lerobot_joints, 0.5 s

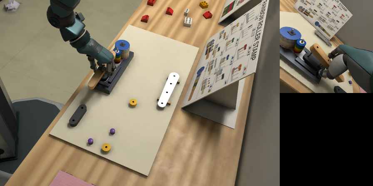R joints 31 76 125 -59 4, 379 -174 80, 3 2 -100, 83 -56 1, 19, tips 15 22 124, 16 71 125, 6 43 69. Torso joints 858. Base. Camera 289 -805 763, 22 59 -78, 97 -24 10
{"j1.pos": 31.3, "j2.pos": 75.6, "j3.pos": 125.2, "j4.pos": -58.6, "j5.pos": 3.7, "grip.pos": 20, "thumb_x.pos": 14.9, "thumb_y.pos": 22.5, "thumb_z.pos": 123.9, "index_x.pos": 15.5, "index_y.pos": 71.2, "index_z.pos": 125.0, "middle_x.pos": 6.2, "middle_y.pos": 42.7, "middle_z.pos": 69.0, "t1.pos": 858.4, "forward.pos": 0.0, "left.pos": 0.0, "turn_left.pos": 0.0}

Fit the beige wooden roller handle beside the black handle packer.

{"j1.pos": 30.9, "j2.pos": 74.6, "j3.pos": 125.9, "j4.pos": -57.4, "j5.pos": 4.3, "grip.pos": 26, "thumb_x.pos": 14.9, "thumb_y.pos": 19.4, "thumb_z.pos": 123.9, "index_x.pos": 14.5, "index_y.pos": 74.5, "index_z.pos": 125.1, "middle_x.pos": 5.5, "middle_y.pos": 45.8, "middle_z.pos": 82.9, "t1.pos": 857.3, "forward.pos": 0.2, "left.pos": 0.0, "turn_left.pos": 0.0}
